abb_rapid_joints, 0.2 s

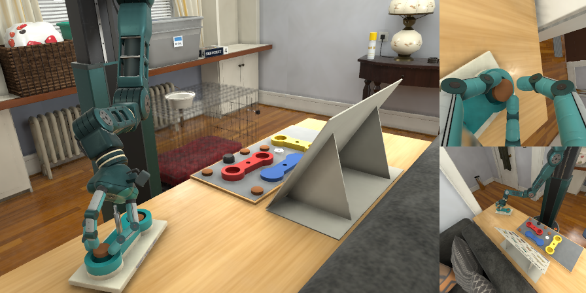R joints 52 24 80 31 -75 51, 476 -440 77, 39 -65 -65, -57 -72 39, 27, tips 0 -27 152, 13 8 148, -20 11 150. Torso joints 632. Base. Camera 1026 -680 490, -63 67 -38, 74 67 -5
MoveAbsJ [52.0,23.6,79.7,31.3,-75.3,51.2], vmax, fine, tool0;
g_MoveTo 26.6;
Set_thumb [0.0,-26.9,152.1];
Set_index [13.1,7.6,148.0];
Set_middle [-19.7,11.4,150.2];
Set_torso [632.0];
Set_base [0.0,0.0,0.0];

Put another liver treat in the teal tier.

MoveAbsJ [51.9,23.4,79.6,31.3,-74.9,51.0], vmax, fine, tool0;
g_MoveTo 15.3;
Set_thumb [0.0,-23.8,151.1];
Set_index [19.1,10.6,151.0];
Set_middle [-16.7,12.4,150.2];
